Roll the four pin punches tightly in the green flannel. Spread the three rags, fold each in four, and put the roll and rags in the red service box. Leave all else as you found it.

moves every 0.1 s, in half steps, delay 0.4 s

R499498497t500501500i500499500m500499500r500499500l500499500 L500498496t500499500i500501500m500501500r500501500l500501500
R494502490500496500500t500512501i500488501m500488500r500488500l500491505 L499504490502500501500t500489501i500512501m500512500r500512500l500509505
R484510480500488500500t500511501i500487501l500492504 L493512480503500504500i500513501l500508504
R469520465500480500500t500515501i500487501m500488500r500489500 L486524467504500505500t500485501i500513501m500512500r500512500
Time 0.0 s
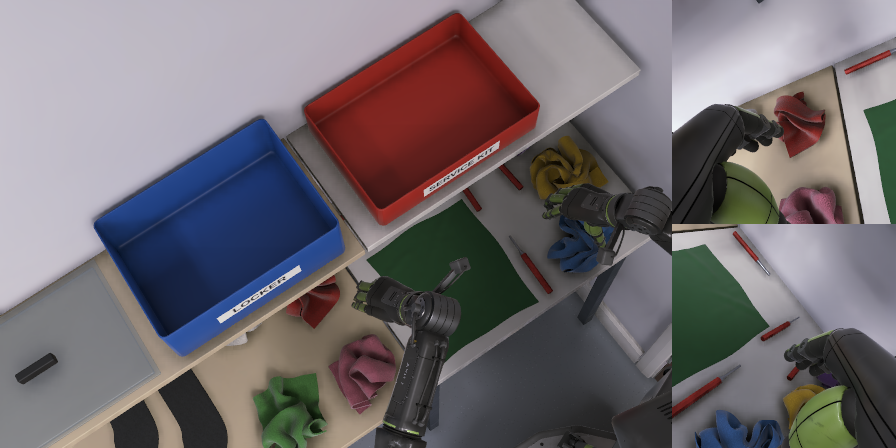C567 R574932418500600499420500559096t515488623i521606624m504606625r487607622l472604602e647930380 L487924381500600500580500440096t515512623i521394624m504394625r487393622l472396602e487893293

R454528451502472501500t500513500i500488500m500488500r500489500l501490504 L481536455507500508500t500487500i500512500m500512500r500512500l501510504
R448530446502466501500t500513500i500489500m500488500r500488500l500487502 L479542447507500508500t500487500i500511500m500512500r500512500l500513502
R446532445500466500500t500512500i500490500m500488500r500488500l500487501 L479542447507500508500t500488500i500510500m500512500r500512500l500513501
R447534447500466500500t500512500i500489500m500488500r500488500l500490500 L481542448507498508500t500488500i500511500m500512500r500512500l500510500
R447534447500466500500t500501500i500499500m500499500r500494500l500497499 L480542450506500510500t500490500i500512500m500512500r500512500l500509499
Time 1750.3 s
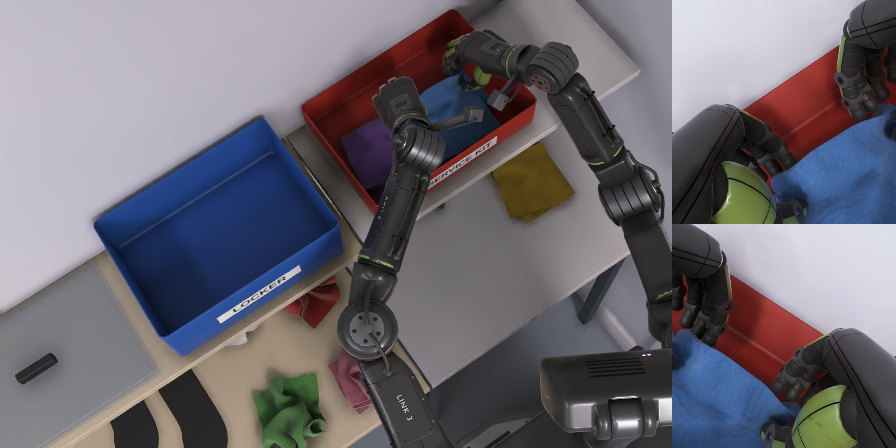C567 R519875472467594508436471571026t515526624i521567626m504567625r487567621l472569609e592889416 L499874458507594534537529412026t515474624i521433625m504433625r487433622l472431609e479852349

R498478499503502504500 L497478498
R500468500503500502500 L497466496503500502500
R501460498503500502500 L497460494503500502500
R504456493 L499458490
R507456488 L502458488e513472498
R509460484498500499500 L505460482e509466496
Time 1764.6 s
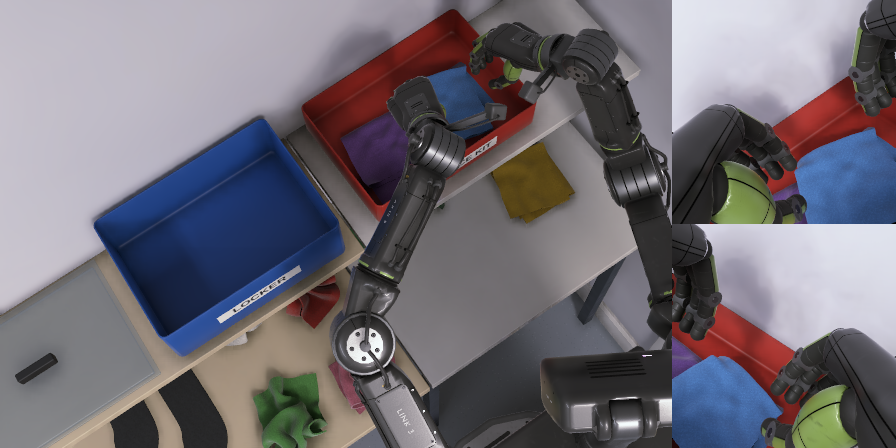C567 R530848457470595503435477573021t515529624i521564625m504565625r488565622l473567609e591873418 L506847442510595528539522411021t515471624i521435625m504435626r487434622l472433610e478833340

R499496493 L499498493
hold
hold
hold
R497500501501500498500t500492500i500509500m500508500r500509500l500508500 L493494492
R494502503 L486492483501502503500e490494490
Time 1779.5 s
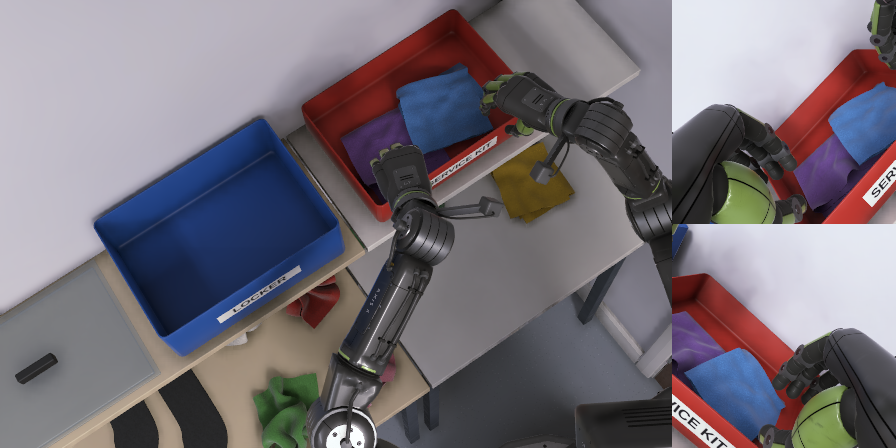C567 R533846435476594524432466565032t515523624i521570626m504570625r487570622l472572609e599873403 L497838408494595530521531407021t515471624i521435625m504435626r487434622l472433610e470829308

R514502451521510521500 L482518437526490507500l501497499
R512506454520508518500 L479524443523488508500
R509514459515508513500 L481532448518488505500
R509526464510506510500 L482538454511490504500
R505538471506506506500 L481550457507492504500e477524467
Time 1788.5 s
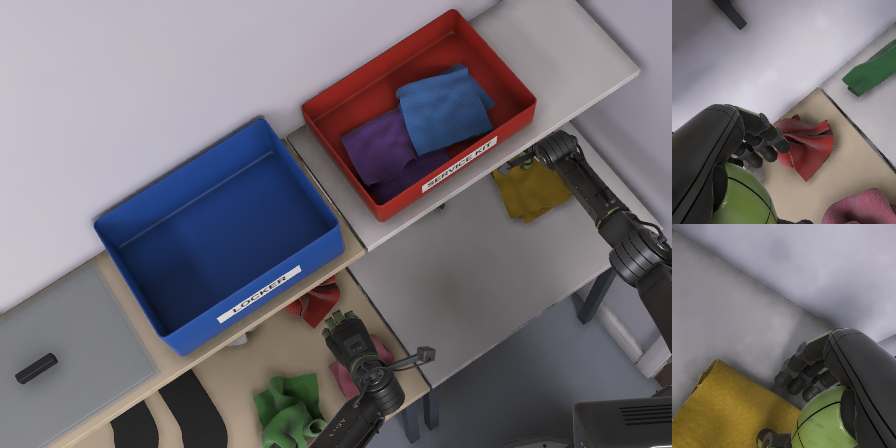C567 R556977479501600497463503593039t515520624i521574625m504574625r487575622l472577610e598907393 L468939368490598519545521413063t515492624i521415625m504415625r487414621l472412609e444873276

R502498497
R502500497
R500500496
R500500496
R503502495
R503502495
R501502494
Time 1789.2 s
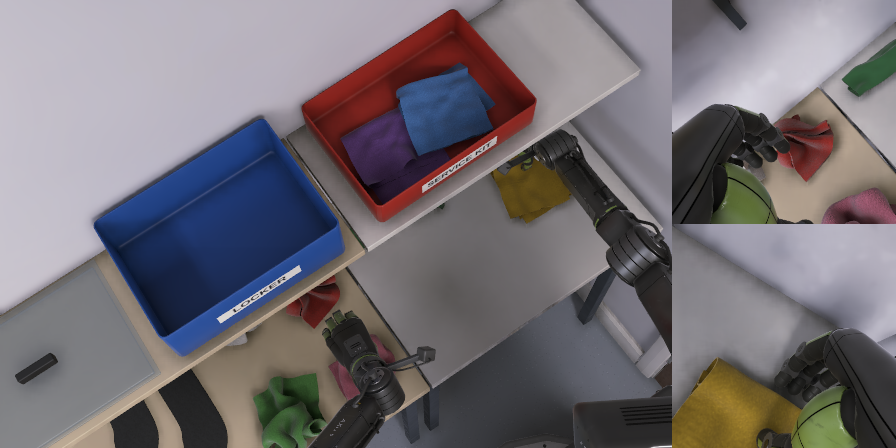C567 R556978480501600497463504593039t515520624i521574625m504574625r487575622l472577610e596906394 L468939368490598519545521413063t515492624i521415625m504415625r487414621l472412609e444873276

R501502494
hold
hold
hold
Rt500505500i500496500m500495500r500495500l500497500
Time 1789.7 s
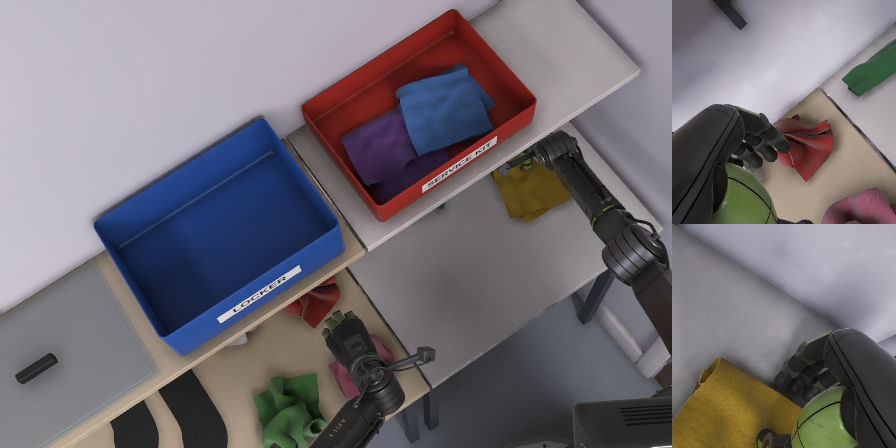C567 R555979480501600497463504593040t515519624i521574625m504574625r487575622l472577610e594904394 L468939368490598519545521413063t515492624i521415625m504415625r487414621l472412609e444873276

R505502491
R506502490r500495500l500497500
R508500491t501505500i500496500m500495500r500495500l500496500
R508502491r500495500
R507502492t500504500i500496500m500495500r500495500l500496500
R506502490t500504500i500496500m500495500r500495500l500495500
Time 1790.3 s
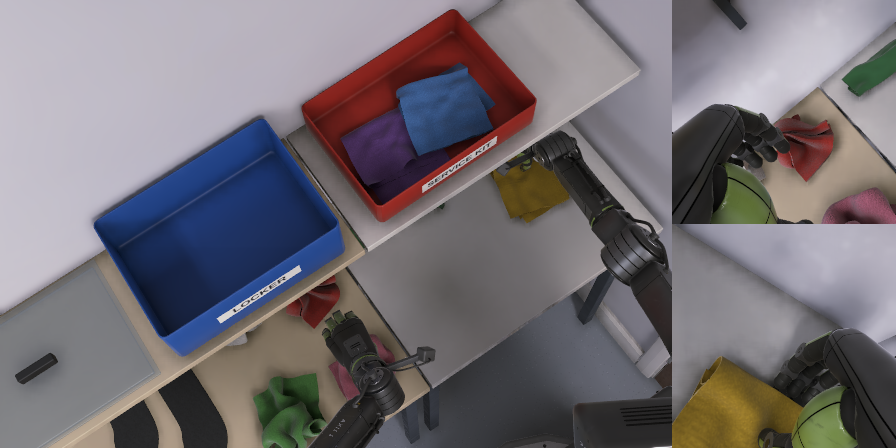C567 R555979479501600497463504593037t514520624i521572625m504572625r487572622l472576610e595905394 L468939368490598519545521413063t515492624i521415625m504415625r487414621l472412609e444873276

R506502490t500504500i500496500m500495500r500495500
R508502491t500504500i500496500m500495500r500495500l500495500
R508502491t500504500i500496500m500495500r500495500l500494500
R506502490t500504500i500495500m500495500r500494500l500494500
R506504490t500505500i500495500m500494500r500494500l500494499
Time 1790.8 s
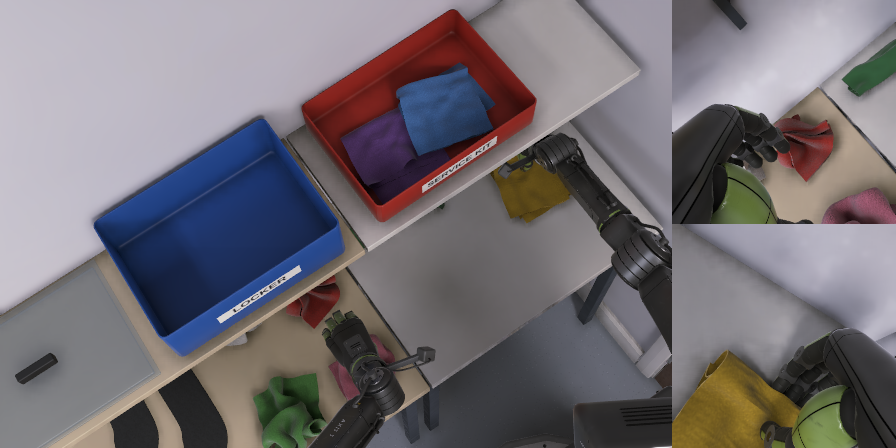C567 R556979478501600497463504593023t515527624i521566625m504564625r487564622l473570610e600909393 L468939368490598519545521413063t515492624i521415625m504415625r487414621l472412609e444873276

R505504491t500505500i500494500m500494500r500494500l500494499
R505504491t500506500i500494500m500494500r500494500l500494500
R506504494500500500500t500507499i500493499m500493499r500494500
R506504494t500507499i500493499m500493499r500495499l500495500
Rt500507499i500494499m500493499l500494500
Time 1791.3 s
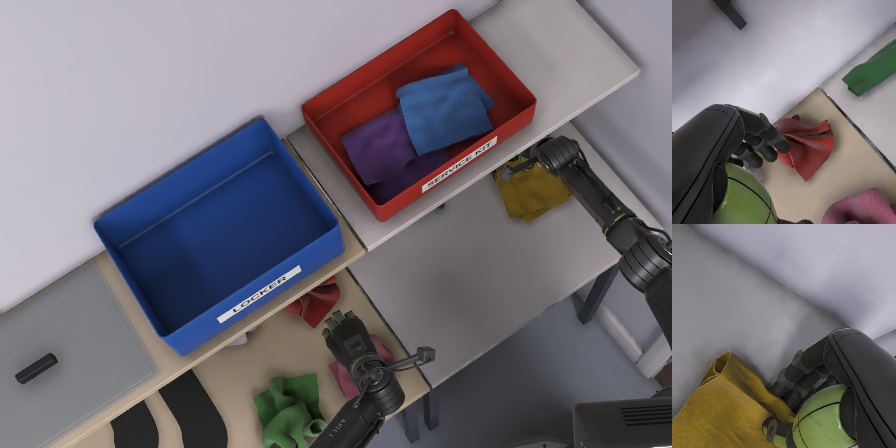C567 R557979476501600497463503593014t515531625i521561626m504558626r487556622l473561610e603911392 L468939368490598519545521413063t515492624i521415625m504415625r487414621l472412609e444873276

Rt500502499i500495500l500494500
Ri500494499
Rt500502499i500493498m500498498
Rt501514497m500496498
R503502495t502525491i499490495m501493496
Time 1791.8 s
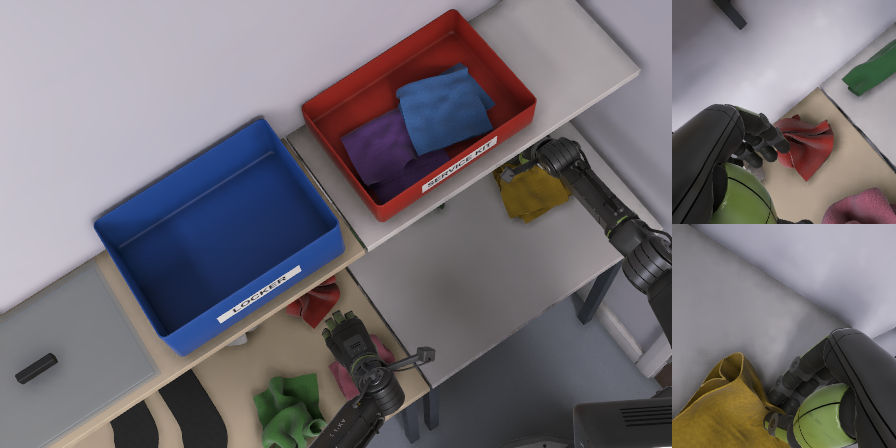C567 R557979476501600497463503593003t515535625i521554626m504551626r487548622l472554609e604912391 L468939368490598519545521413063t515492624i521415625m504415625r487414621l472412609e444873276

Rt504535485i498485492m501490495
Ri498483492
hold
Ri494485493
Rm502489494
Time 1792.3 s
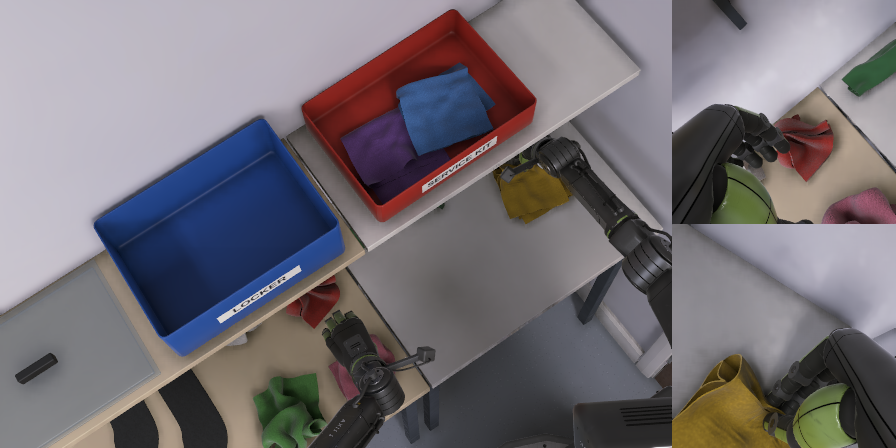C567 R557978476501600497463503593001t515535625i521552626m504550626r487547621l473549609e604912391 L468939368490598519545521413063t515492624i521415625m504415625r487414621l472412609e444873276

Ri495484493
Rt503533485
hold
hold
R505494496
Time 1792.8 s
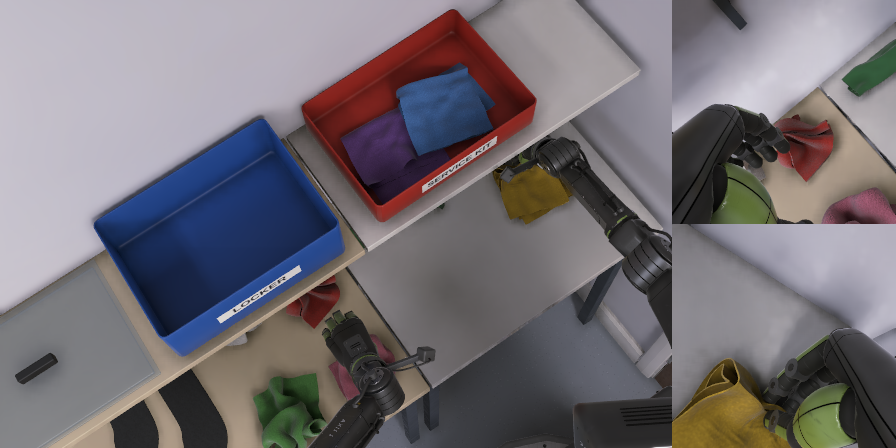C567 R557978476501600497463503593000t515536625i526551625m503550627r487547621l473549609e604912391 L468939368490598519545521413063t515492624i521415625m504415625r487414621l472412609e444873276

R506484494502500501500
R505470491504502500500
R503458490504502500500
R502456488503500502500
R503458486503498502500
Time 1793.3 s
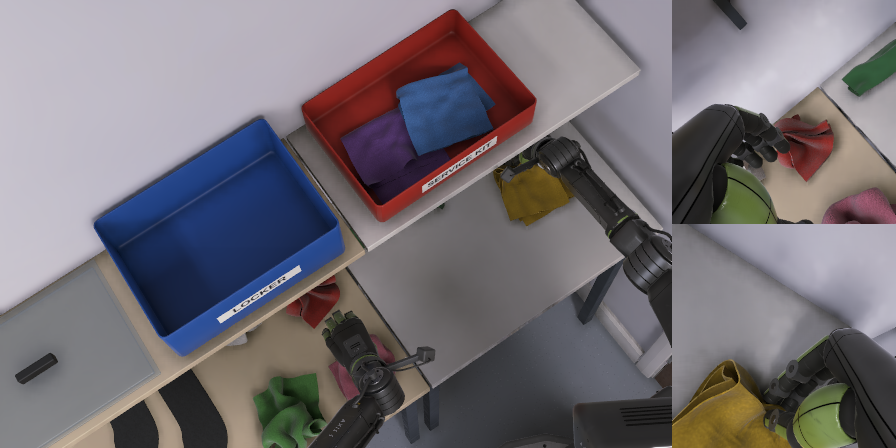C567 R557978475501600497463503593000t516536625i525551626m505551627r487547621l473549609e605913391 L468939368490598519545521413063t515492624i521415625m504415625r487414621l472412609e444873276

R501460482505498503500
R498460478506498501500
R498462476506498501500
R498462476505498503500
R497464473505498503500
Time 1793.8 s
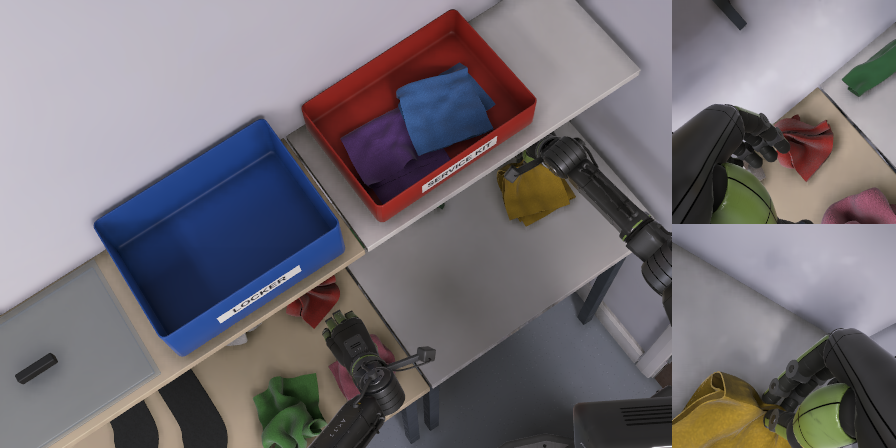C567 R557968473500600501463499593000t516536625i525551626m505551627r487547621l473549609e614915390 L468939368490598519545521413063t515492624i521415625m504415625r487414621l472412609e444873276

R497466473505498503500
R494466474505496503500
R491468472503496502500
R487470470503498502500
R485470469505496503500
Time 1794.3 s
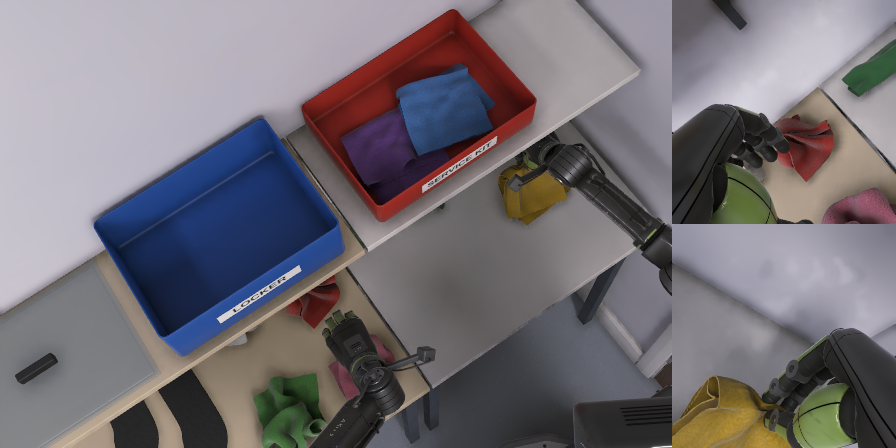C567 R556958467497600507461493592000t516537625i525551626m505551627r487547621l473549609e622918388 L468939368490598519545521413063t515492624i521415625m504415625r487414621l472412609e444873276

R485472469506496501500
R485472469504498500500
R485472469503498502500
R484474471505496503500
R489478475
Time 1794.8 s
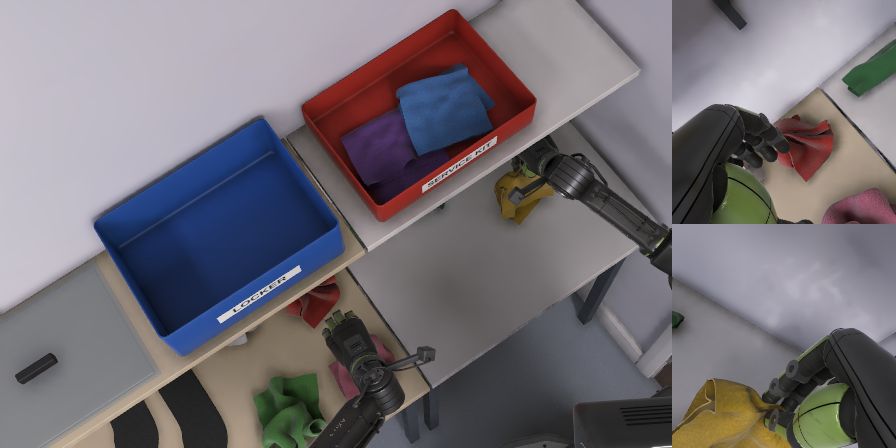C567 R553950459494599512459487590000t516537625i525551626m505551627r487547621l473549609e626919386 L468939369490598519545521413063t515492624i521415625m504415625r487414621l472412609e444873276

R492484482502498501500
R496490491
hold
R501496498
hold
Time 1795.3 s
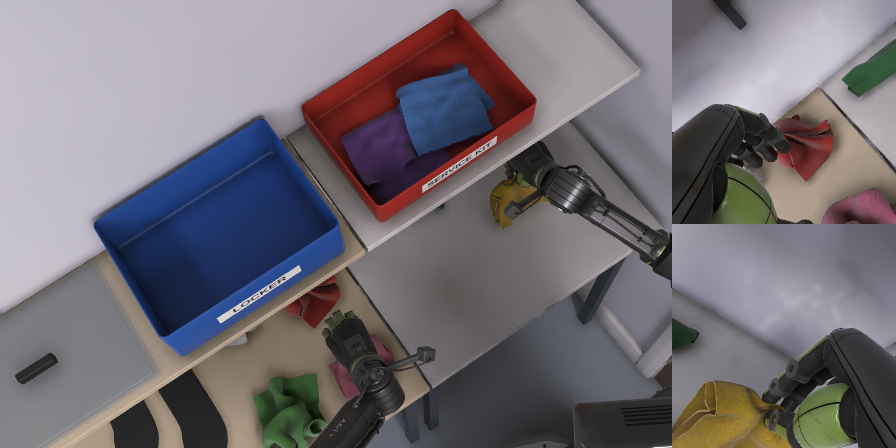C567 R549944453493599515457483589000t516537625i525551626m505551627r487547621l473549609e627920385 L468939368490598519545521413063t515492624i521415625m504415625r487414621l472412609e444873276

hold
hold
hold
R502498501
hold
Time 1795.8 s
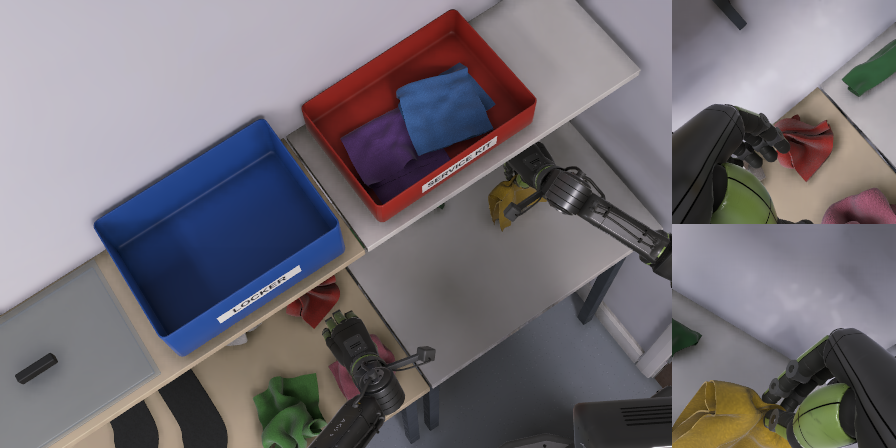C567 R549943452493599516456483588000t516537625i525551626m505551627r487547621l473549609e627920385 L468939369490598519545521413063t515492624i521415625m504415625r487414621l472412609e444873276

hold
hold
hold
hold
hold
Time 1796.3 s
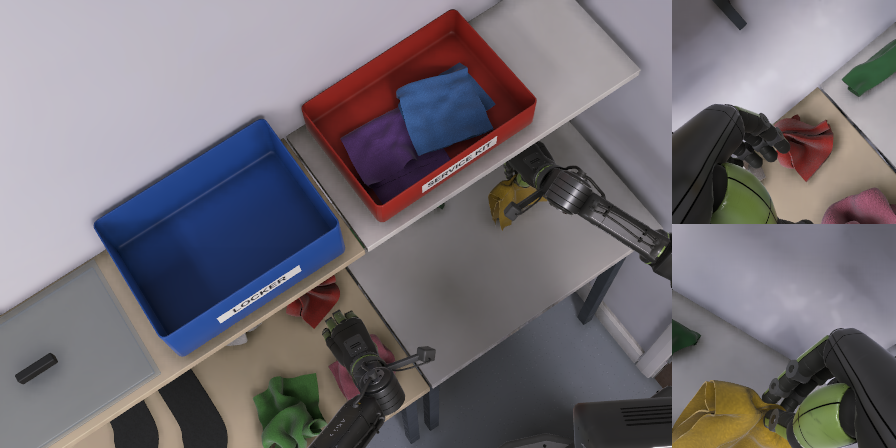C567 R549943452493599516456483588000t516537625i525551626m505551627r487547621l473549609e627920385 L468939368490598519545521413063t515492624i521415625m504415625r487414621l472412609e444873276

hold
hold
hold
hold
hold
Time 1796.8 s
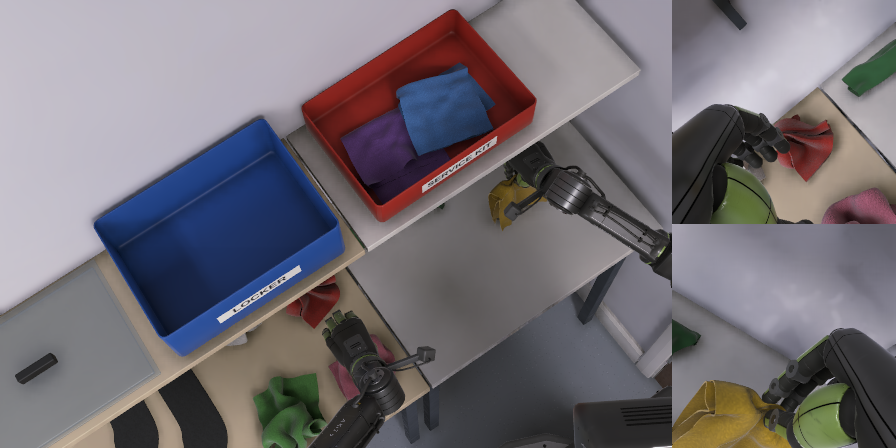C567 R549943452493599516456483588000t516537625i525551626m505551627r487547621l473549609e627920385 L468939368490598519545521413063t515492624i521415625m504415625r487414621l472412609e444873276

hold
hold
hold
hold
hold
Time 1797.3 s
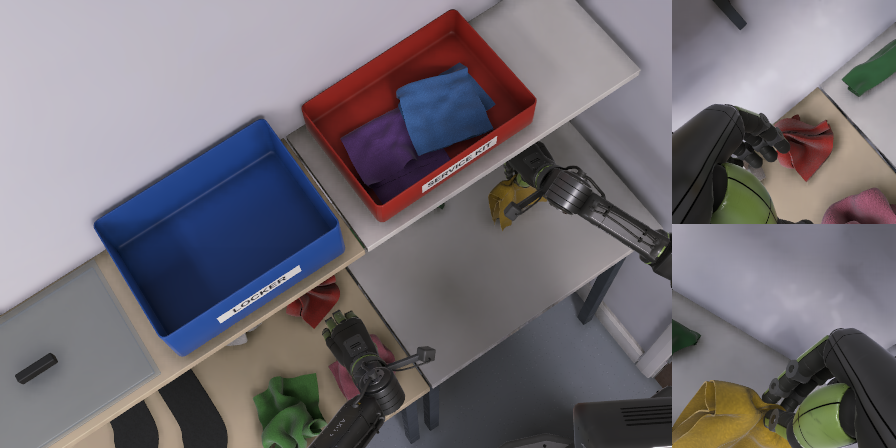C567 R549943452493599516456483588000t516537625i525551626m505551627r487547621l473549609e627920385 L468939368490598519545521413063t515492624i521415625m504415625r487414621l472412609e444873276

R495490484502498501500
R491484467503498502500
R485476453505498503500e507504495
R482472442505496503500
R481470436505496503500
R479468435507496504500
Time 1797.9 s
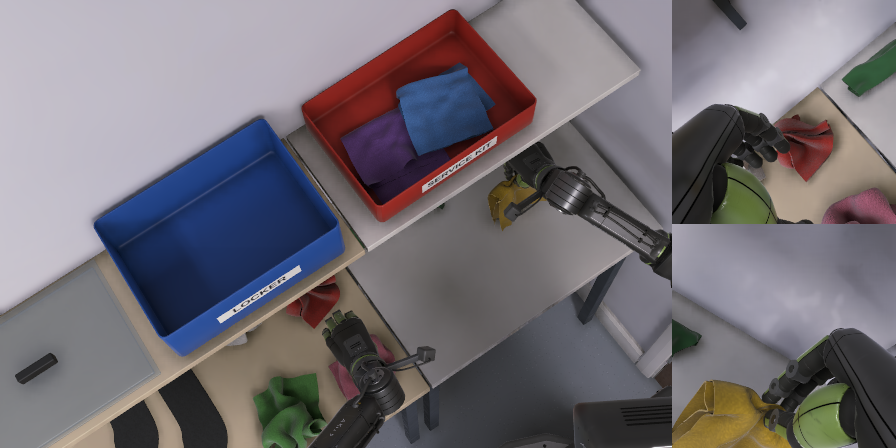C567 R548942451492598516456482588000t516537625i525551626m505551627r487547621l473549609e627920385 L468939369490598519545521413063t515492624i521415625m504415625r487414621l472412609e444873276

R477468434507496504500
R479470435505496503500
R479466440505496503500
R477462443507496504500
R476456448509496505500
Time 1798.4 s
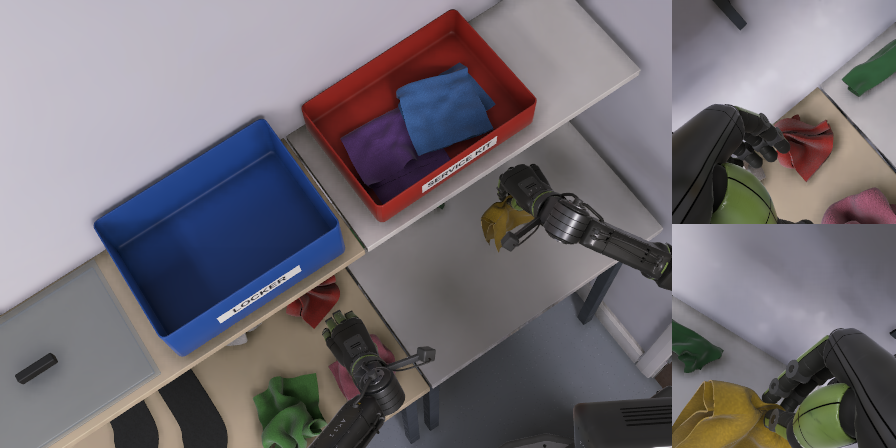C567 R543935436489597521454476585000t516537625i525551626m505551627r487547621l473549609e628922383 L468939368490598519545521413063t515492624i521415625m504415625r487414621l472412609e444873276

R477452451509496505500
R475448454509498505500
R473446458508498507500
R475446459508498507500
R478450462509498505500e458486513
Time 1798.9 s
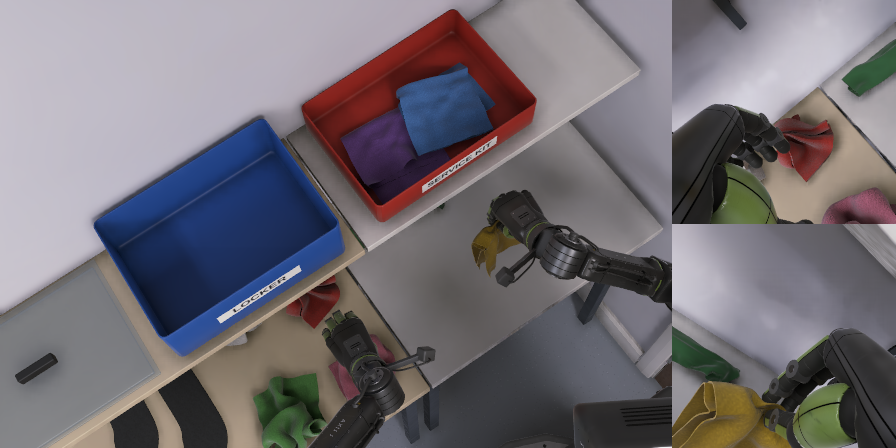C567 R536925420484595527452468582000t516537625i525551626m505551627r487547621l473549609e623925382 L468939368490598519545521413063t515492624i521415625m504415625r487414621l472412609e444873276

R489468475
R498488492
L503496499
hold
hold
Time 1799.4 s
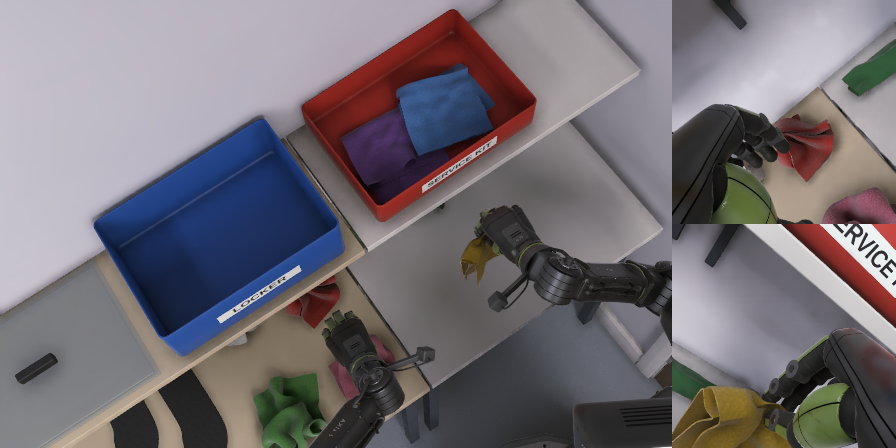C567 R530913410479592534452460578000t516537625i525551626m505551627r487547621l473549609e612923384 L468939368490598519545521413063t515492624i521415625m504415625r487414621l472412609e444873276

hold
hold
R504500497
hold
R503498499
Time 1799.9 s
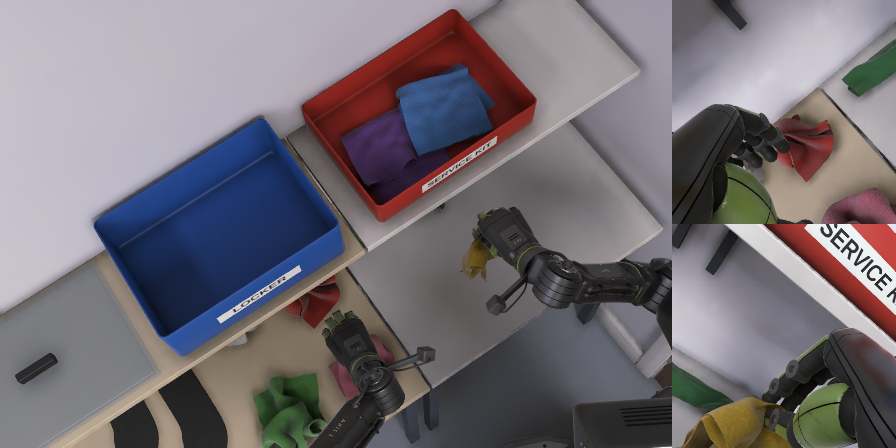C567 R529910408478591535452459577000t516537625i525551626m505551627r487547621l473549609e611923384 L468939368491598519545521413063t515492624i521415625m504415625r487414621l472412609e444873276

hold
hold
hold
R500494496
R491474483505500503500
R480452470509498505500
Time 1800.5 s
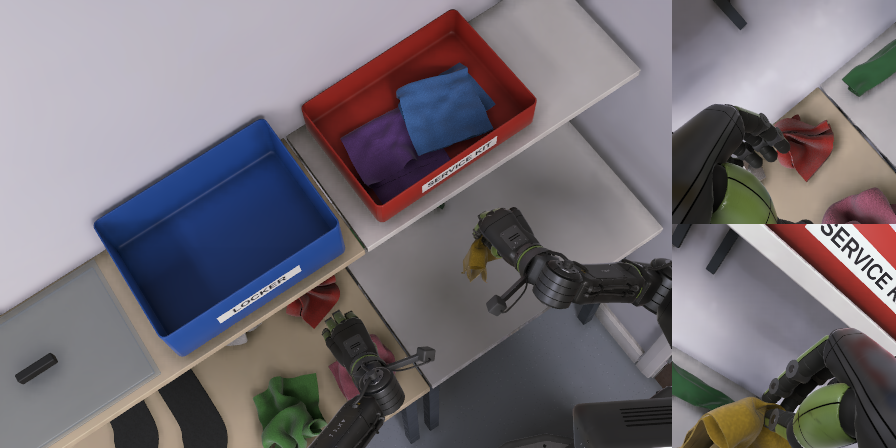C567 R529910408478591535452459577000t516537625i525551626m505551627r487547621l473549609e611923384 L468939368490598519545521413063t515492624i521415625m504415625r487414621l472412609e444873276

R475440467510498506500
R476438473509500508500
R478436478511500509500
R478434486512500507500
R481432489512498507500
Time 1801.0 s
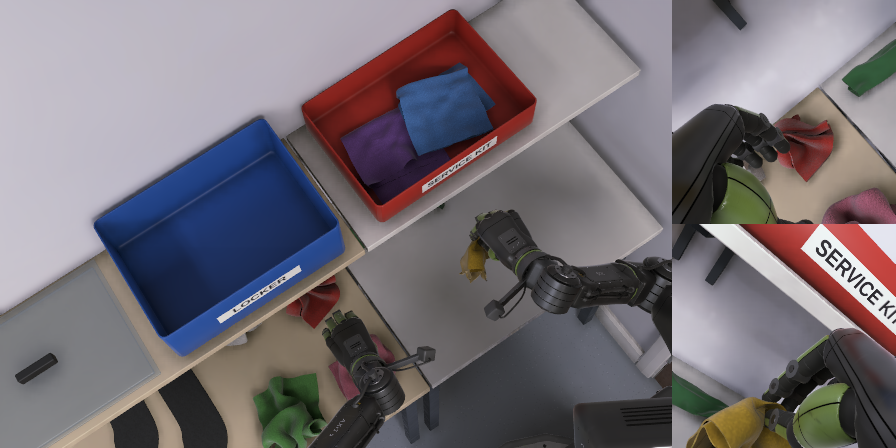C567 R526905405476589538452455576000t516537625i525551626m505551627r487547621l473549609e606921385 L468939368490598519545521413063t515492624i521415625m504415625r487414621l472412609e444873276

R482432492513498510500e465460513
R483432493513500510500
R487430495512500507500
R491428495510500506500
R495428497509500508500
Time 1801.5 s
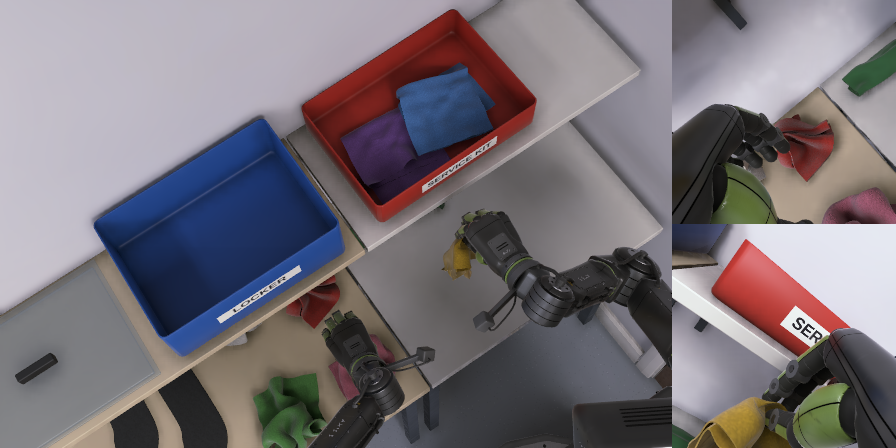C567 R520889401471584546455445571000t516537625i525551626m505551627r487547621l473549609e592914388 L468939368490598519545521413063t515492624i521415625m504415625r487414621l472412609e444873276

R497428498509500508500
R500430500508500507500
R502442501507500504500
R503460499505500503500e493470508
R503478499
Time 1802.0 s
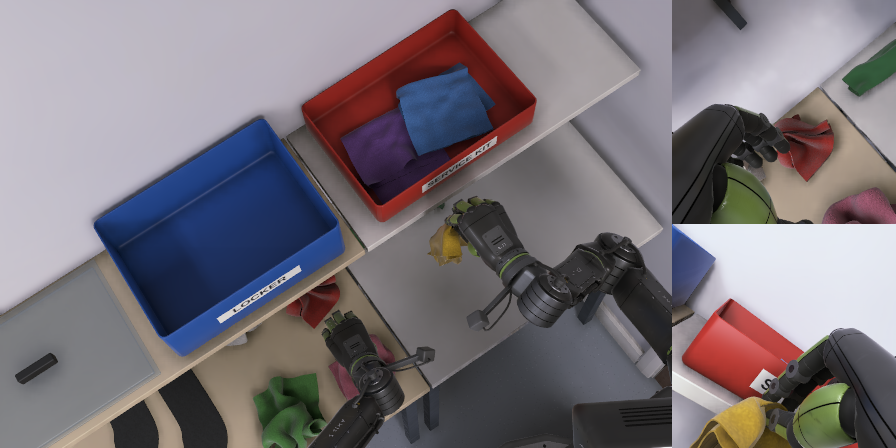C567 R515868400465575556460434563000t516537625i525551626m505551627r487547621l473549609e583902391 L468939368491598519545521413063t515492624i521415625m504415625r487414621l472412609e444873276

hold
R504496500502500501500
hold
hold
hold
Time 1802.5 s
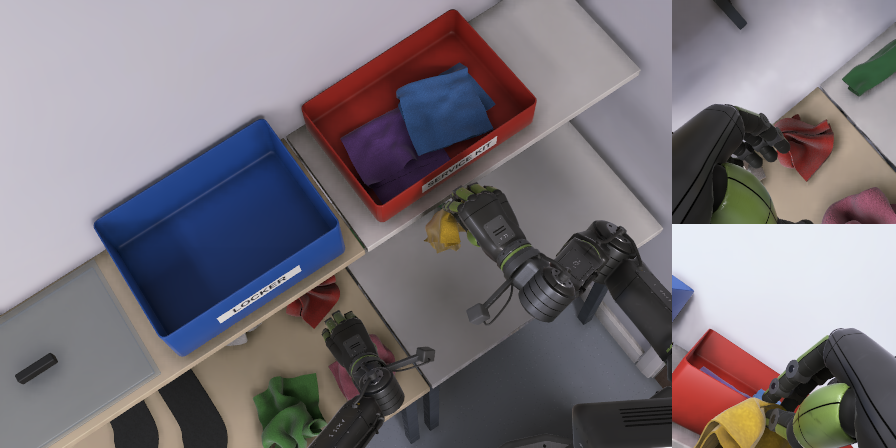C567 R514855400462571559462430560000t516537625i525551626m505551627r487547621l473549609e579893392 L468939368491598519545521413063t515492624i521415625m504415625r487414621l472412609e444873276

hold
hold
hold
R499498506497500498500
R494496515495500497500e505486507
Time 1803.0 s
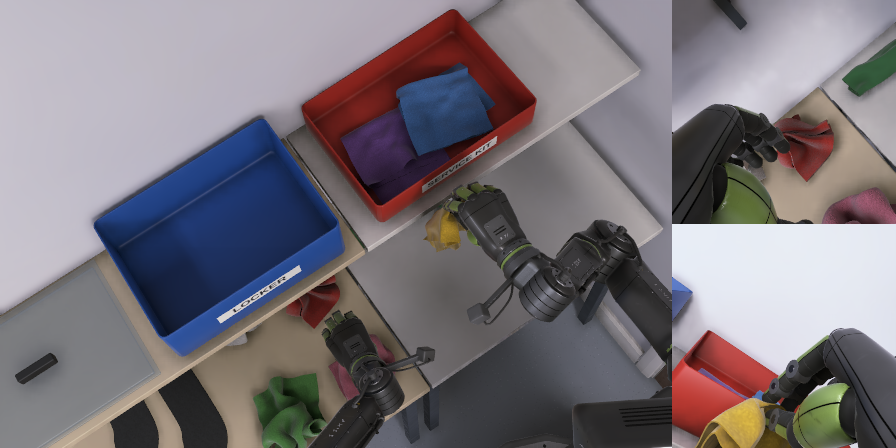C567 R514855400462570560462429559000t516537625i525551626m505551627r487547621l473549609e579893392 L468939368491598519545521413063t515492624i521415625m504415625r487414621l472412609e444873276

R487494523493500496500e511472513
R483494530491500495500e515464518
R481492533490500494500e515464518
R483492534490500494500e511464513
R483492534490500494500e510466510
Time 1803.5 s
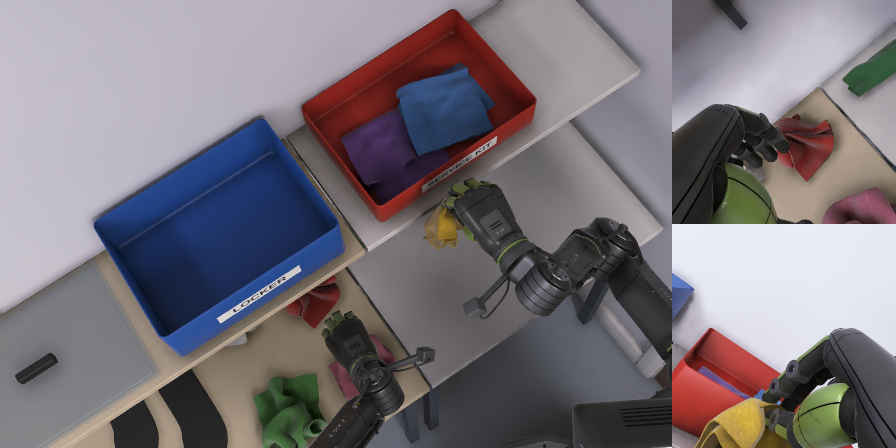C567 R513855402463572558461431561000t516537625i525551626m505551627r487547621l473549609e580892393 L468939368491598519545521413063t515492624i521415625m504415625r487414621l472412609e444873276

R483496534490500494500e502472505
R481496533490498494500e504476505
R481500533490498494500e504470505
R481500533490500494500e503470504 L502496501500500500500
R481506533488500493500e497476501
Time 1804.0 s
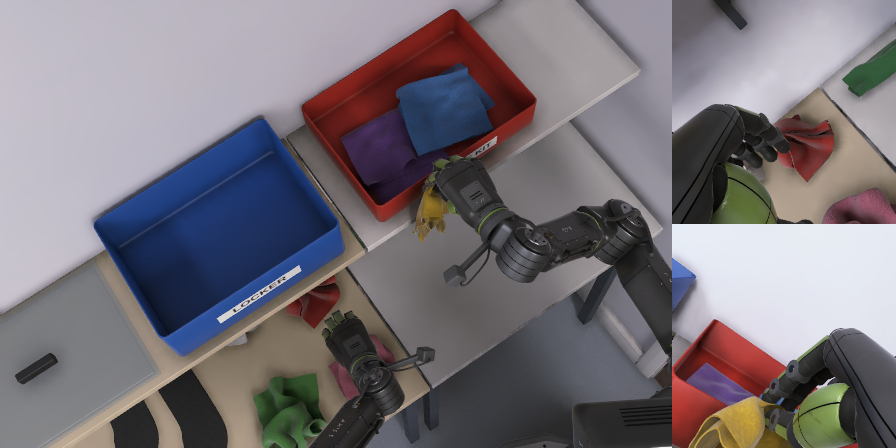C567 R507854412469580550457441568000t516537625i525551626m505551627r487547621l473549609e583882397 L468939368490598519545521413063t515492624i521415625m504415625r487414621l472412609e444873276

R481500533488500493500e496468500
R483502534488500493500e492474498
R481504533488500493500
R482504531488500493500
R486502524491500495500
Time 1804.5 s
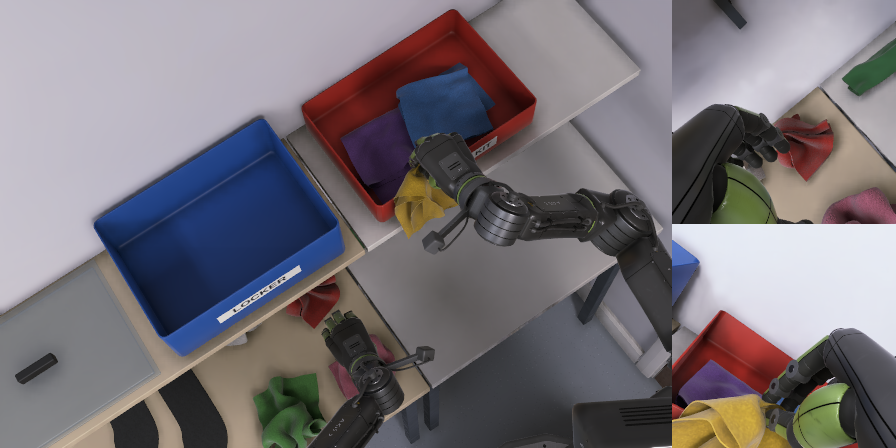C567 R501855421474588541453452574000t516537625i525551626m505551627r487547621l473549609e583874398 L468939368491598518545521413063t515492624i521415625m504415625r487414621l472412609e444873276

R492502518495500497500
hold
hold
hold
R503498499
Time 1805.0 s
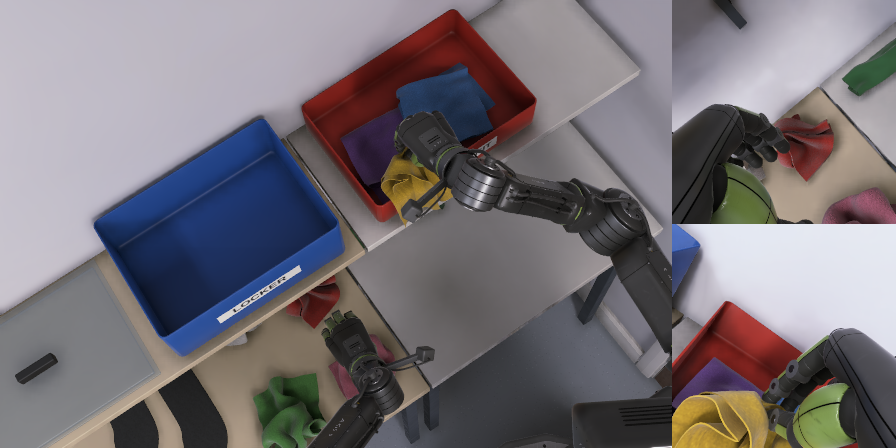C567 R495857429480593531450463578000t516537625i525551626m505551627r487547621l473549609e579868396 L468939368491598518545521413063t515492624i521415625m504415625r487414621l472412609e444873276

hold
hold
hold
hold
hold
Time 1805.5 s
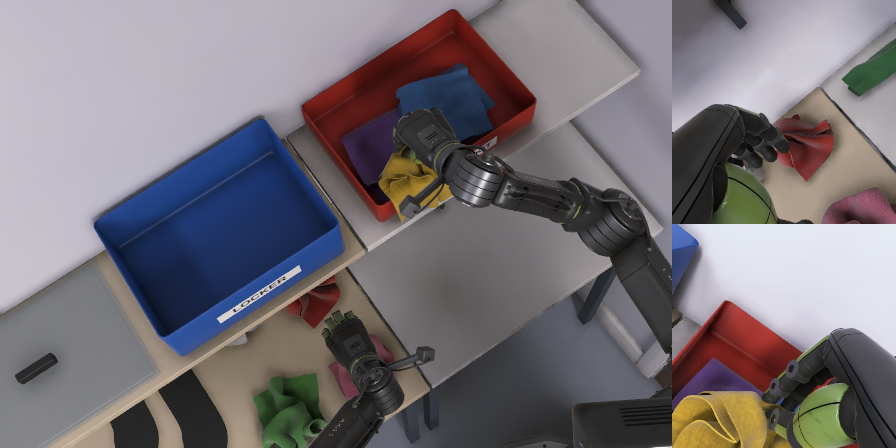C567 R495857430481593531450463579000t516537625i525551626m505551627r487547621l473549609e578867396 L468939368491598518545521413063t515492624i521415625m504415625r487414621l472412609e444873276

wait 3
R508486493502500501500
R514474483505500503500
R522468469509500508500
R528468458513500510500e525494512
R535476451517500510500e537492516
R537486445519500511500e533506514
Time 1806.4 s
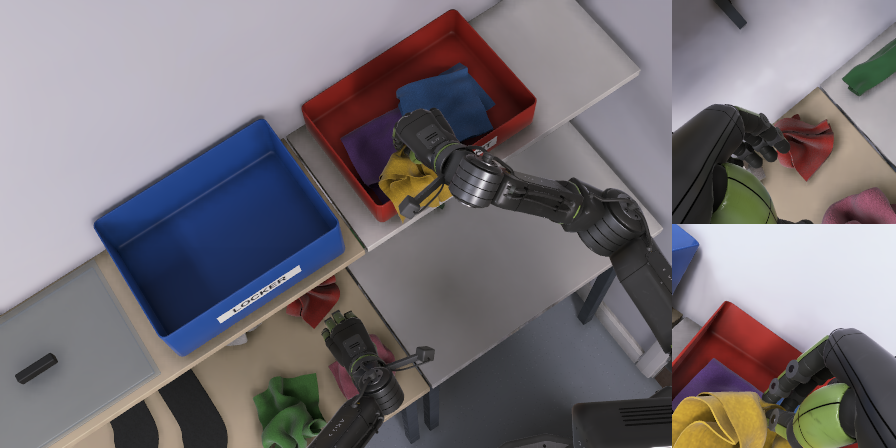C567 R495856429480593531450463578000t516537625i525551626m505551627r487547621l473549609e578867396 L468939368491598518545521413063t515492624i521415625m504415625r487414621l472412609e444873276

R539498446516500512500e530518512
R537506445516500512500
R537514445516500509500
R536524447514500508500
R534532452510500506500
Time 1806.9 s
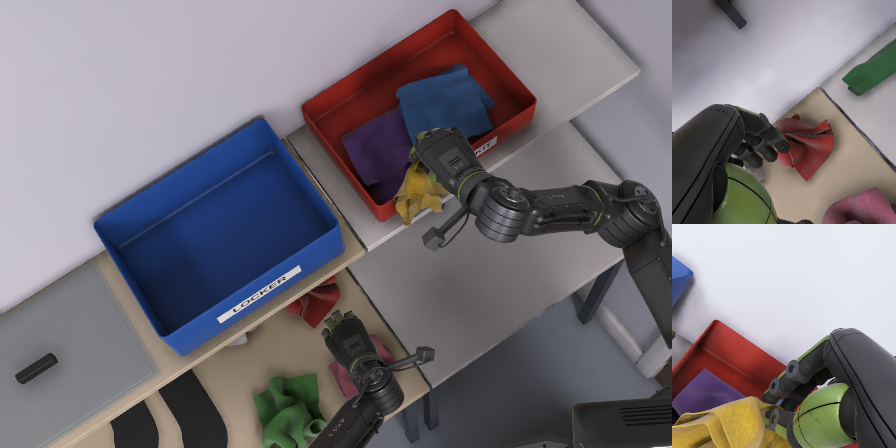C567 R502849418472585544454448572000t516537625i525551626m505551627r487547621l473549609e585867399 L468939368491598518545521413063t515492624i521415625m504415625r487414621l472412609e444873276

R531538460507502504500
R525544468
R520550477e512526500
R515556485495500497500e517532503
R511558492491500495500e513534498
